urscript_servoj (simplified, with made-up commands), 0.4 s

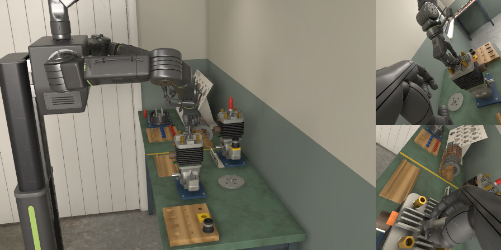R joints 97 23 -121 98 95 -31 -2, 482 4 238, -4 -11 -99, 29 95 -12, 15, tips 14 25 104, 20 52 105, 5 53 105, -8 33 50, -18 33 45. L joints 79 79 -93 114 129 -37 -62, 447 228 314, 12 -29 -95, -35 88 -31, 18, tips 14 -18 90, 14 -60 91, 5 -36 62, -8 -34 55, -18 -32 50. Torso joints 858. Base. Camera 230 -1392 776, 17 93 -34, 98 -18 -2
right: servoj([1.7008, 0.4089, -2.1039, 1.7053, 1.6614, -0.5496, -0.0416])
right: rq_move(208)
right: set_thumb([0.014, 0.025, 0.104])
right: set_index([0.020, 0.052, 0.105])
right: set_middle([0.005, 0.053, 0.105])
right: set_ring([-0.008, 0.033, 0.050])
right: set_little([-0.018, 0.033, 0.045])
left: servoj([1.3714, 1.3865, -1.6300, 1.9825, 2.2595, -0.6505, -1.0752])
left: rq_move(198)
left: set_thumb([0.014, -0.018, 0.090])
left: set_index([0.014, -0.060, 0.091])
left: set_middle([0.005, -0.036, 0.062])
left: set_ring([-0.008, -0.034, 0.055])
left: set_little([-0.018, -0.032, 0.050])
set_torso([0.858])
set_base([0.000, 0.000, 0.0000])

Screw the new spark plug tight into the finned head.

right: servoj([1.6284, 0.3982, -2.0033, 1.8897, 0.9018, -0.9811, 1.3900])
right: rq_move(254)
right: set_thumb([0.015, 0.041, 0.098])
right: set_index([0.018, 0.044, 0.102])
right: set_middle([0.005, 0.043, 0.101])
right: set_ring([-0.008, 0.034, 0.048])
right: set_little([-0.018, 0.034, 0.044])
left: servoj([1.3766, 1.3885, -1.6298, 1.9878, 2.2541, -0.6517, -1.0658])
left: rq_move(197)
left: set_middle([0.005, -0.037, 0.062])
left: set_little([-0.017, -0.033, 0.050])
set_torso([0.857])
set_base([0.000, 0.000, -0.0001])
